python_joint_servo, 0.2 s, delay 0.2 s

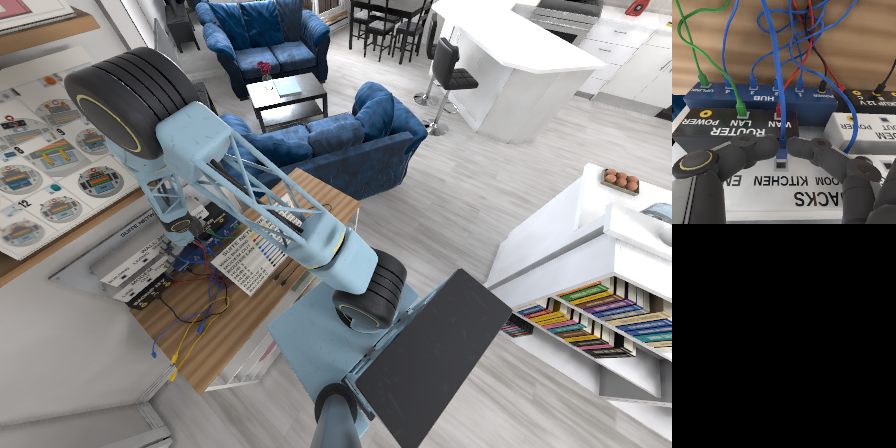R joints -24 45 3 108 -67 5 -13, 739 318 1078, 40 14 -91, -25 97 4, 7, tips 0 -18 159, 30 126 155, 0 13 161, -30 103 173. Torso joints 761. Base. Camera -6 158 1899, 41 -35 -84, -65 -76 0
arm.servo_j([-0.419, 0.793, 0.049, 1.879, -1.170, 0.088, -0.219])
arm.gripper.move(0.007)
arm.move_thumb(0.000, -0.018, 0.159)
arm.move_index(0.030, 0.126, 0.155)
arm.move_middle(0.000, 0.013, 0.161)
arm.move_ring(-0.030, 0.103, 0.173)
torso.move(0.761)
base.move(0.000, 0.000, 0.000)

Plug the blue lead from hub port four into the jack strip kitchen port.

arm.servo_j([-0.449, 0.795, 0.014, 1.877, -1.173, 0.073, -0.204])
arm.gripper.move(0.000)
arm.move_thumb(0.000, -0.008, 0.154)
arm.move_middle(0.000, -0.001, 0.153)
arm.move_ring(-0.030, 0.107, 0.170)
base.move(0.000, 0.000, 0.001)
